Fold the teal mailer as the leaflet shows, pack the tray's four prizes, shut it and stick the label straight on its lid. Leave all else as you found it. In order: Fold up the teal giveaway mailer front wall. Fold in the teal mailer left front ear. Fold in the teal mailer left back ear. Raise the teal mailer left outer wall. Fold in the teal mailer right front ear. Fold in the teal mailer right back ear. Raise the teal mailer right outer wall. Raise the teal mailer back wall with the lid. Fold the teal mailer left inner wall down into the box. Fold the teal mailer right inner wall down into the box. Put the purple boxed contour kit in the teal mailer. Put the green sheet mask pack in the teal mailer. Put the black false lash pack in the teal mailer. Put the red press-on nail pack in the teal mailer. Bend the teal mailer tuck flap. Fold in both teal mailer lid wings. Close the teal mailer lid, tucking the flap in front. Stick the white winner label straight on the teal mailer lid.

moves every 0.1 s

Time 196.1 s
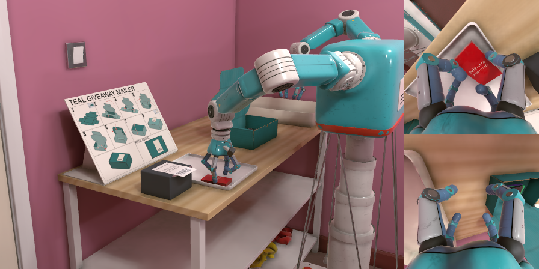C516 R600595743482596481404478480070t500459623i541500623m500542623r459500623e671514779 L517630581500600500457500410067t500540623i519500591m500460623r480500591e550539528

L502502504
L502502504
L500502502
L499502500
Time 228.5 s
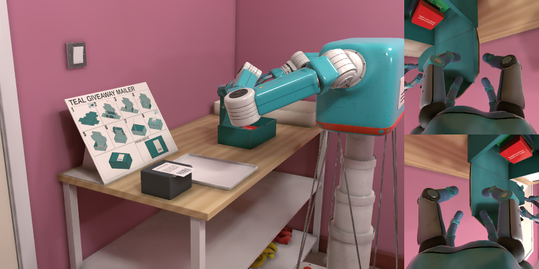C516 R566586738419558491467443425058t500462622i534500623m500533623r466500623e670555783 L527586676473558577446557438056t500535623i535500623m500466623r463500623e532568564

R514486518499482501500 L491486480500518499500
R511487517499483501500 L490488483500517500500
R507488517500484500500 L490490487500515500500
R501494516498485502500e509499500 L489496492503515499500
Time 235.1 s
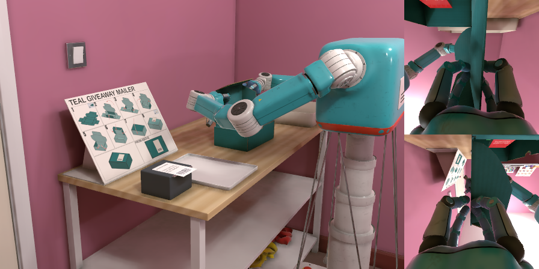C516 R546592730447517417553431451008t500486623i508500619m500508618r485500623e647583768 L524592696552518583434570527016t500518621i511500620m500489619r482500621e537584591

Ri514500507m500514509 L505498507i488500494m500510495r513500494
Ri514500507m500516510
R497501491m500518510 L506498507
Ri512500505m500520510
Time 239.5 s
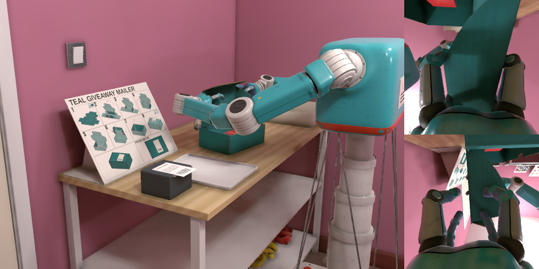C516 R540593717437517424547430446055t500465623i534500623m500534623r466500623e646585766 L514592682555517582435570530070t500542624i541500623m500458623r459500623e535581586

R497498492 Li495500500
R496499493m500502501 Lt500500499
R496499493 Li496500500r500500501
R496499493
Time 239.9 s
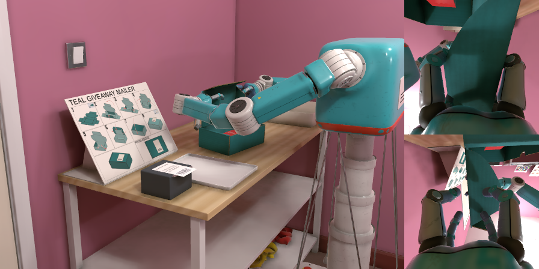C516 R538593715437517424547430446055t500465623i534500623m500534623r466500623e644586765 L514592682555517582435570530070t500541623i541500623m500458623r459500622e535581586

R497499494m500503501 Lr500500501
hold
Li496500500
R500498499 Lr501500500
Rt500502500i498500500m500500501r502500500 Li497500500
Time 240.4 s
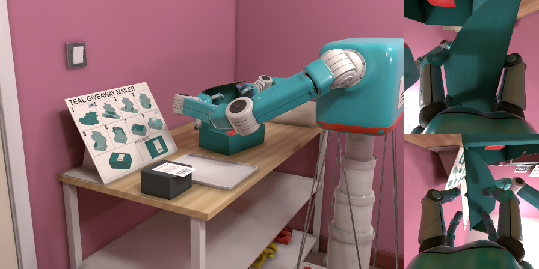C516 R537593713437517424547430446056t500465623i534500623m500535623r466500623e643586764 L513592682555516582435570530070t500541623i541500623m500458623r458500623e535581586

R501498497501502500500t500510500i490500500m500491501r510500500
R504498494501504500500t500512500i488500500m500488500r512500500
R502499492500503500500t500512500i488500500m500488500r512500500
R496499492t500503500i487500500m500487500r513500500
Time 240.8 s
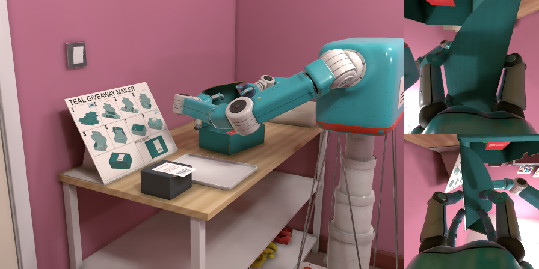C516 R538593712435517426545431444040t500474624i525500623m500528624r475500624e644586765 L514592682555516582435570530070t500541623i541500623m500458623r458500623e535581586

R492499492t500503499i493500499m500490499r502500499
R493499493t500506497i493500496m500491496r507500496
R494499495t500511495i489500493m500487492r513500492 Li497500500
R495499496t500513494i487500492m500484491r517500491
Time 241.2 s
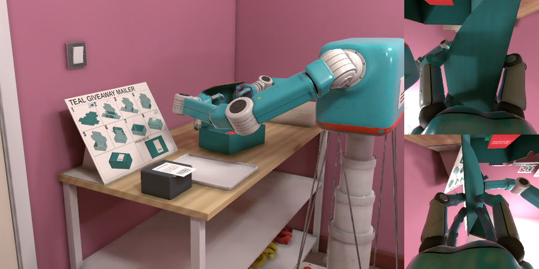C516 R535593709435517426545430444025t500480622i514500620m500519622r482500621e641586763 L514592682555516582435570530070t500541623i541500623m500458623r458500623e535581586

R495499497m500486492r514500493
R496498498t500507498i491500496m500491497r511500496
R497498498i492500496
R496498498t500505498i493500497m500493497r509500496
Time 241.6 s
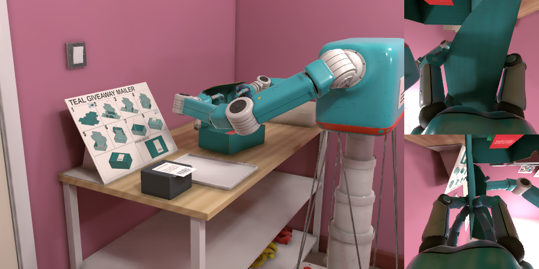C516 R533593709435518426545430444011t500487620i510500618m500511618r488500619e639586762 L514592682555517582435570530070t500541623i541500623m500458623r458500623e535581586

R496498498t500506497r510500495
R497498498
R498497499i492500496
Li498500499
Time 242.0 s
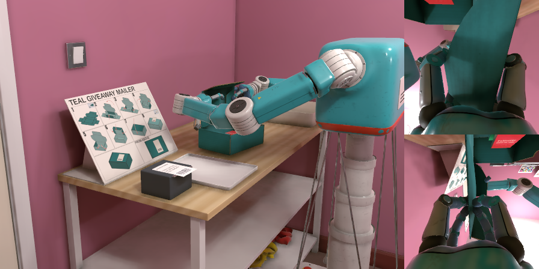C516 R532593708435518426545430444011t500487620i510500618m500511619r488500619e638586762 L514592682555516582435570530070t500541623i541500623m500458623r458500623e535581586

R499498499
hold
hold
R502497501 L504499501i499500500
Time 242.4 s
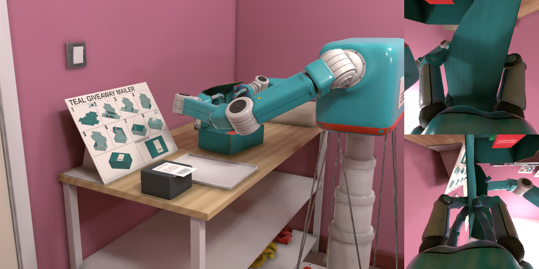C516 R531593708435518426545430444011t500487620i510500618m500511619r488500619e638586761 L514592682556516582435570530070t500541623i541500622m500458623r459500623e535581586

R504497503500499500500 L507499503499499501500
R506498505500498500500i493500496m500492496 L509499504499498501500i499500501
R507498506500498501500e504499504 L511499504500497501500
R509498507500497501500 L514499505500496501500
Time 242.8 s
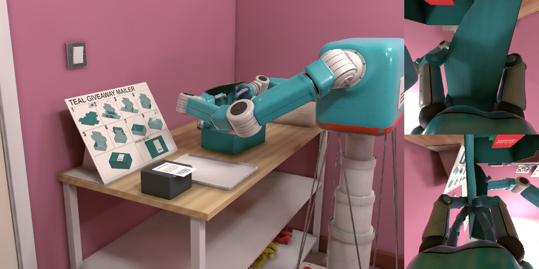C516 R533593710437517424546430445011t500487620i510500618m500511619r488500619e639585763 L517592683553517583434570528070t500541623i542500623m500458623r459500623e536583584

R511497508500496500500t500504498i495500497m500495497r507500496 L516498506500496500500
R511498509500496500500t500505497i494500496m500493496r509500495 L516498507500496500500i499500500
R511499510500497500500i493500496m500492496r510500495 L517499508500496501500r500500499
R512499509500497500500 L517499507500496501500
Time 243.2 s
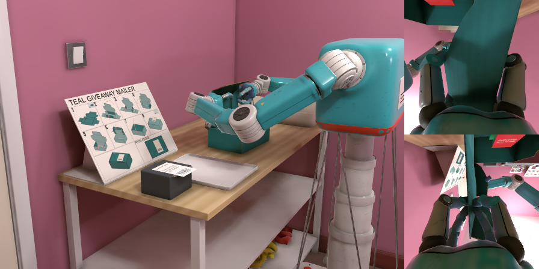C516 R538593714441518421549431448011t500487620i510500618m500511619r488500619e642585764 L523592686548517586432569524070t500541623i542500623m500458623r459500623e538586580

R512498509500496500500 L517499507500496500500
R511498508500496500500 L516498507500496500500r499500500
R510498508500497500500 L515499506500497501500
R509498506500497500500 L514499505500497501500
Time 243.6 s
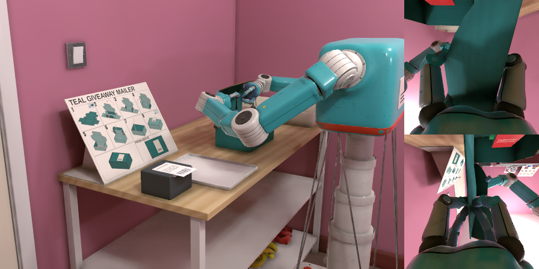C516 R543592718446518418552431451011t500487620i510500618m500511619r488500619e645585766 L530592689543517588431569520070t500541623i542500623m500458623r458500623e539589577

R508499505500497500500 L512498505500497500500r499500501e500499496
R506499504r510500494 L509498504500498500500
R504498503500499500500 L506498502
Rt500504498i496500498m500495497r508500496 L504499501500499501500
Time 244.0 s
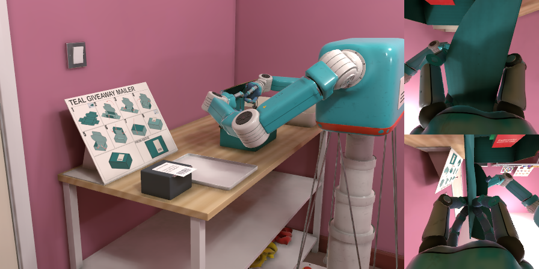C516 R545593720449518416554430452011t500487620i510500618m500511619r488500619e646585766 L533592691541517590431570518070t500541623i542500623m500458623r457500623e540589576

Rt500502500i499500500m500498499r505500498 Lr501500500
Rt500503499i497500499m500496498r507500497
Rt500502499i499500500m500498499r505500498
R501499499r504500498 Lt500505500i503500500m500496500r497500500
R502499499t500501500m500499500r501500500 Lt500513500i514500499m500488500r486500499
R503499500t500499500i501500500m500501500r499500500 Lt500521500i525500498m500480500r475500498
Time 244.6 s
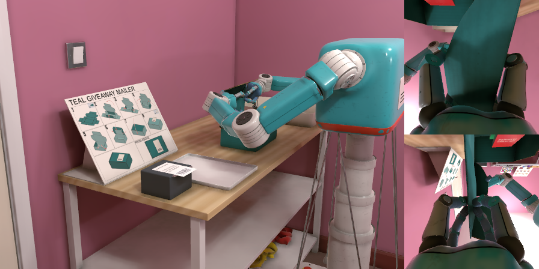C516 R546593720449518416554431453012t500487620i510500619m500512619r488500620e646585766 L533592691540517590430569518078t500546623i545500623m500455623r455500623e540589576

R504498500t500498500i502500500m500502500r498500500 Lt500518500i527500497m500481500r472500497
R504498500t500496500i504500500m500503500r497500500 Li516500499r477500497
R504498500t500496500i505500500m500504500r496500500 Li503500501r491500499
R503499500500499500500t500484502i516500503m500517503r484500502 Li496500502r503500501
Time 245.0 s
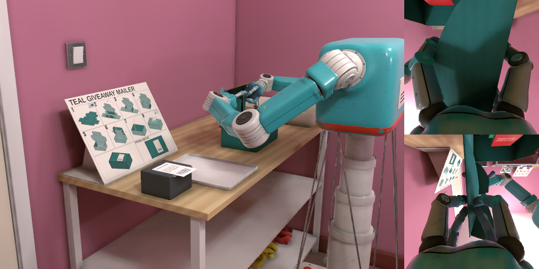C516 R547593721449518416554431452019t500483621i513500619m500515619r484500620e647585767 L534592691540517590430569518114t500564623i569500622m500436623r426500621e540589576

R503499500t500473502i525500504m500530503r471500502 Lr509500502
R502498500500499500500t500475501i524500503m500534501r469500501 Li496500501r509500502
R502499501500499500500t500487500i517500502m500530499r483500501 Li496500500r507500501
R501499501500499500500t500498500m500521498r495500500e498497501 Lr505500501
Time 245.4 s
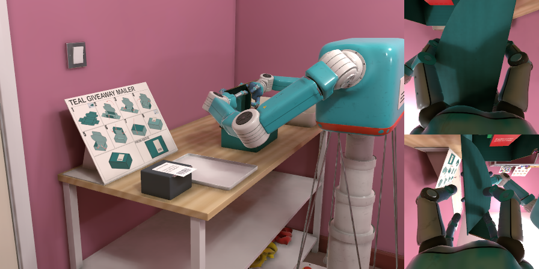C516 R548593721450518415555431453076t500457623i537500623m500547622r456500622e647585767 L534592691540517590430569518115t500564623i565500623m500436623r436500623e540589576

R501499500500499500500m500508500r502500501e498497501 Li497500500
R502498501500499500500i502500500m500497501e499498501
R502498502500499500500i502500500m500488502 Li498500501
R502499503500499500500m500488502
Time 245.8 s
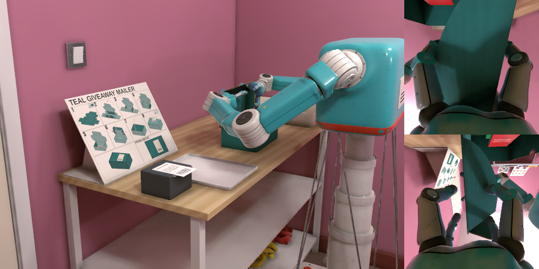C516 R548593722452518414555430455081t500459623i541500623m500553622r458500623e647584767 L534592691540517590430569518115t500564623i563500623m500436623r438500623e540589576

R503499504m500488501 Li499500501r499500500
R504500506m500487501 L501498499
R505499508m500489500 L500498496
R505499509m500491500 L499498492r499500500
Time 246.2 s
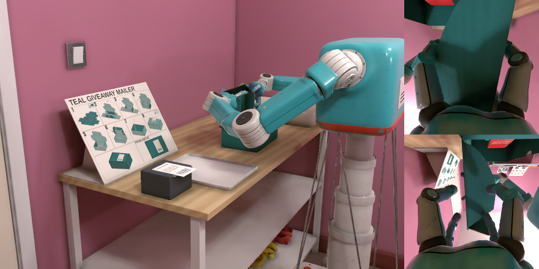C516 R549593724452517414556430455071t500459623i542500623m500543623r458500623e648584768 L534592691540517590430569518115t500564623i564500623m500436623r438500623e540589575

R504498509m500498500 L499498487r499500500
R504498509m500503500 L499498483r498500500
R506498510 L497498480
R507499512 L495499478
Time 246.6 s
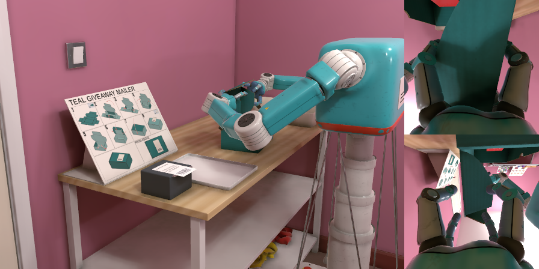C516 R551593729452518414556430455068t500459623i542500623m500540623r458500623e650584769 L532592684540517590430569518115t500564623i564500623m500436623r436500623e541589570

R505499508 L491498477
Rm500501500 L489498477
R501498500 L488499478i501500500e501495485
L490499480
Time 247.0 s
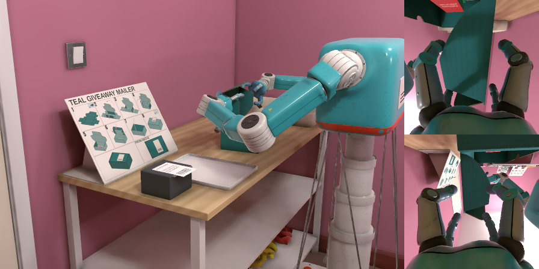C516 R553593731452518414556430455069t500459623i542500623m500541623r458500623e651584769 L528592674540517590430569518115t500564623i563500624m500436623r435500623e542588563

L492499484
L495499489
hold
hold
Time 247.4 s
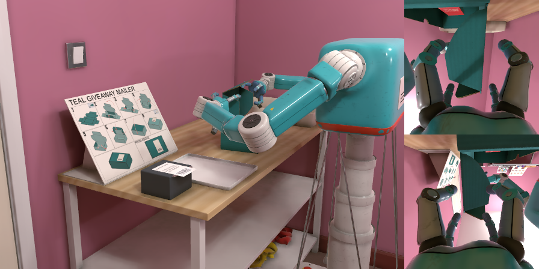C516 R553593731452518414556430455069t500459623i542500623m500541623r458500623e651584769 L525592669540517590430569518115t500564623i564500624m500436623r435500623e543587560

L501498500
hold
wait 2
R502499500 L502499501 B500500501
R505499501 L503499502500501500500 B501500505
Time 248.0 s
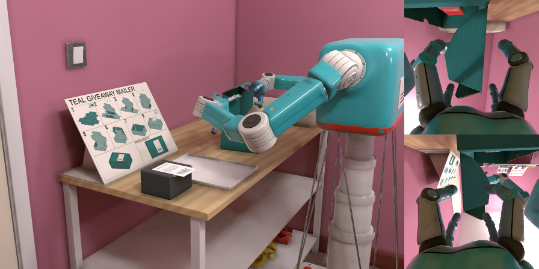C516 R553593731452518414556430455069t500459623i542500623m500541623r458500623e651584769 L525592669540517590430569518115t500564623i564500624m500436623r435500623e543587560

R507499502500501501500 L504499503 B503500511
R507498501 L504499502500501500500 B504500517
R508498500500501500500 L505498502 B504501519
R509498502500502500500 L506498503500502500500 B504502518
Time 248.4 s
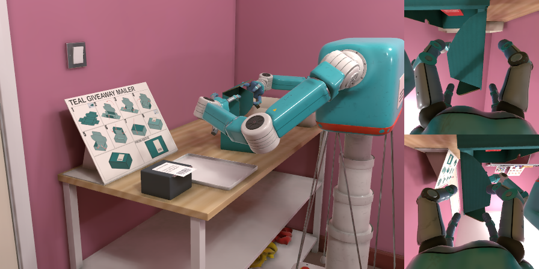C516 R551593729455517413557431456069t500459623i542500623m500541623r458500623e648584772 L524592666537517591430569516115t500564623i564500624m500436623r435500623e545588558

R510499505500502500500e512497506 L505499506 B503502514
R509499505500502500500e512497506 L504499508500502500500 B502503509
R509498504500502500500 L504498507500503500500
R507498504500502500500 L502498506
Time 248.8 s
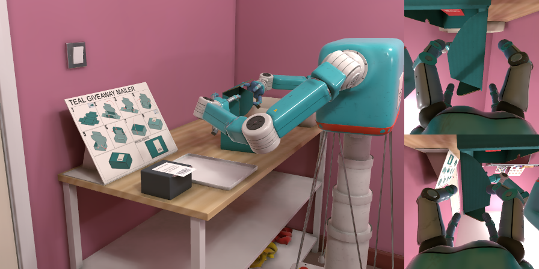C516 R551593730454517413557430456069t500459623i542500623m500541623r458500623e649584775 L525592667538517591430569517115t500564623i564500624m500436623r435500623e546588559

R505498504 L501498505500501500500
R503499503500501500500 L501499504500501500500
R502499501
hold
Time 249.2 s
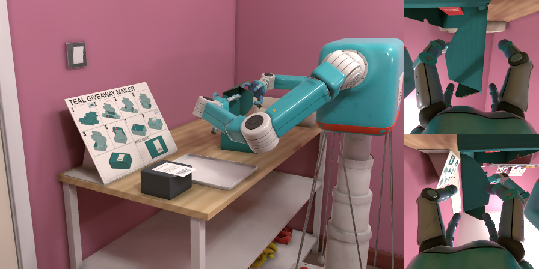C516 R553593731452517414556430455069t500459623i542500623m500541623r458500623e651584775 L525592669540517590430569518115t500564623i564500624m500436623r435500623e545588561

hold
hold
R495501505503498499500t500504500i496500500m500496500r504500500 L498496492t500496500i497500500m500504500r503500500 B500500500
R489503511506496497500t500505500i495500500m500495500r505500500 L495494483499500500500t500488500i489500500m500512500r511500500
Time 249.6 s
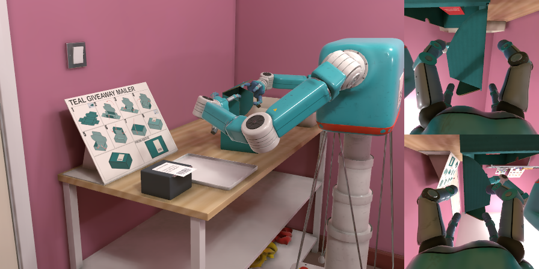C516 R551593733454521413556431454066t500460623i541500623m500540623r460500623e649583775 L524591666540517590430569517111t500562623i563500624m500438623r437500623e545588560

R483505514508494496500i495500500m500495500r505500500 L492490478496498498500m500512500r511500500
R479508516510493495500t500505500i495500500m500495500r505500500 L493487477492496496500t500491500i490500500m500512500r511500500
R476511512513494494500t500505500i495500500m500495500r505500500 L495485480488494495500t500495500i491500500m500505500r510500500
R476514504514495494500i495500500m500495500r506500500 L497485484486493494500i496500500m500505500r504500500
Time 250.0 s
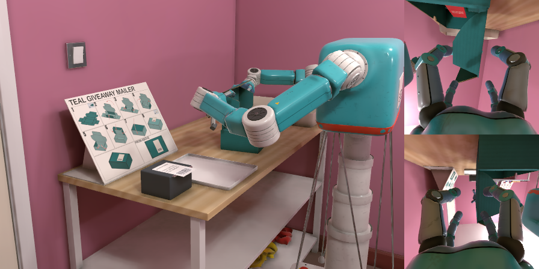C516 R543598738464535414556434450056t500465623i536500623m500535623r465500623e634576773 L521587658536526590433574505088t500551623i552500624m500450623r449500623e544581551

R477518495513497495500t500505500i495500500m500494500r506500500 L498485488486493493500t500496500i496500500m500504500r504500500e492468484
R480520488512500495500t500504500i495500500m500495500r506500500 L499486491486493493500t500502501i494500500m500507500r506500500
R483518486511500496500t500504500i495500500m500494500r506500500 L500486492485493494500t500488499i475500496m500525496r525500496
R485514487510500497500t500504500i495500500m500494500r506500500 L501485494485493494500t500498500i499500500m500501500r501500500
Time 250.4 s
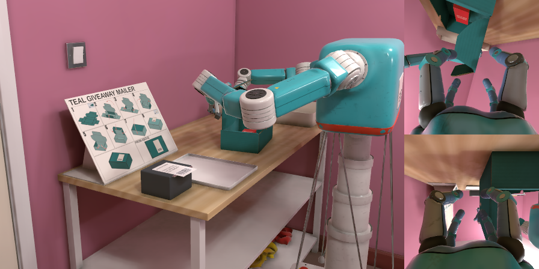C516 R533608734470555422552441439044t500471623i529500623m500528623r472500623e622572767 L520581653529545585443579478068t500545624i537500623m500464622r463500622e541566546

R488512489508500497500t500504500i495500500m500494500r506500500e486493490 L501486496486492495500t500487498i487500498m500512498r513500498
R491510491506501497500t500504501i495500500m500494500r506500500 L501486498486492495500t500503500i511500501m500488501r489500501
R496504495504501499500t500504501i495500500m500494500r506500500 L502485501486491495500
Rt500505500i495500500m500494500r506500500 L503485503486491495500
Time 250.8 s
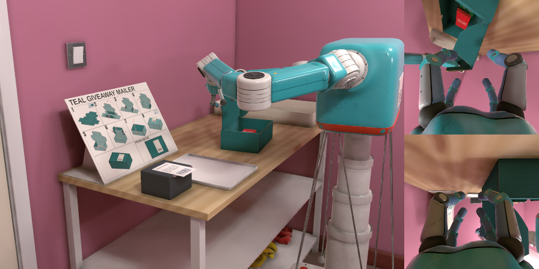C516 R529612731471562427550444434032t500476624i524500623m500521624r479500624e617570763 L521576653523560577454576454075t500545623i543500623m500457623r457500623e538554546

R501498500t500506500i494500500m500494500r506500500 L505485505487490495500
Rt500506500i494500500m500494500r506500500 L505484507487489496500
Rt500506500i494500500m500494500r506500500 L505484509487489497500
Rt500506500i494500500m500494500r506500500 L505484512487489497500r499500500
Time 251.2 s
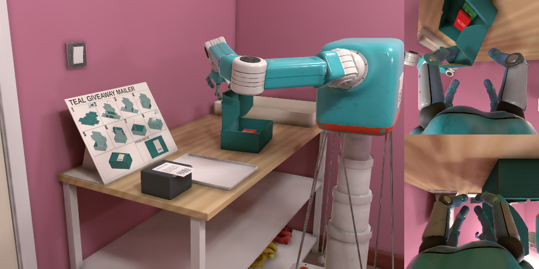C516 R529612731471562427550445434018t500483624i518500624m500515624r485500624e617570764 L522570657515574566467567433079t500546623i546500623m500454623r454500623e534544551

Rt500506500i494500500m500494500r506500500 L506485513487489497500i501500500
Rt500506499i494500499m500494499r506500499 L506485513487489497500
Rt500506499i494500499m500493499r507500499 L506485514487488498500
Rt500506500i494500500m500494500r506500500 L506485515488488498500e494476528
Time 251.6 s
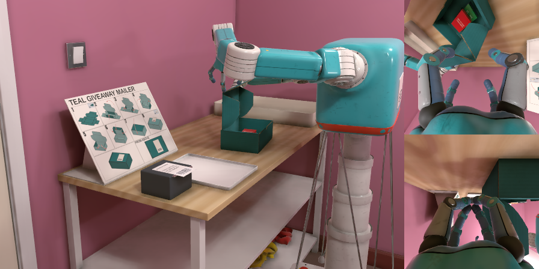C516 R529612731471562427550445434006t500489623i512500623m500509623r491500623e617570764 L524565662509584554480554418079t500546623i546500623m500454623r454500623e530536563

Ri495500500m500495500r505500500 L506487516488488498500e495477531
Rt500505500i495500500m500495499r505500499 L506488518488487499500
Rt500505500i494500500m500495499 L505491520488487500500
Rt500503498i496500498m500494497r506500497 L505493523489487500500
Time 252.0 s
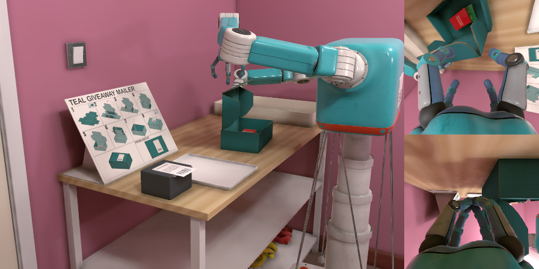C516 R529612731471562427550445434001t500493625i508500625m500507625r492500625e617570764 L526560671501593536501536407079t500546623i547500623m500454623r454500623e529526578

Rt500506496i492500495m500490495r510500495 L505496527490486500500
Rt500507496i492500495r511500495 L506499529490486501500
L506500531490486502500
L505501532491486503500
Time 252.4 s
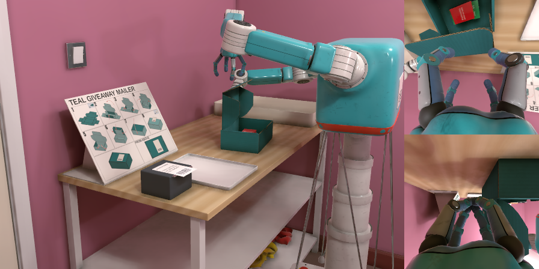C516 R529612731471562427550445434000t500494624i508500624m500506624r493500625e617570764 L528561682494597522518523404079t500546623i547500623m500454623r454500623e530521598

Rt500506497 L504501530492487503500
Rr510500495 L504501527492487502500
Rr509500495 L504501524493489502500
Rt500505497 L504500519495492502500
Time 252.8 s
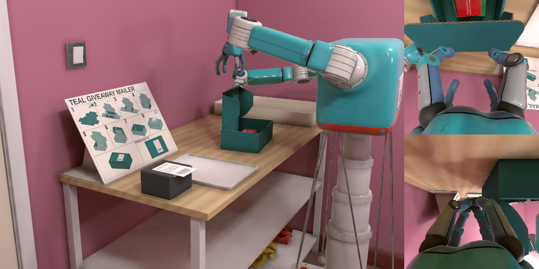C516 R530612731471562427550445434000t500494624i508500624m500506624r493500625e617570764 L530562695488599507537511408079t500546623i547500623m500454623r454500623e537519617

L503499510497496501500
Rm500492496
hold
hold
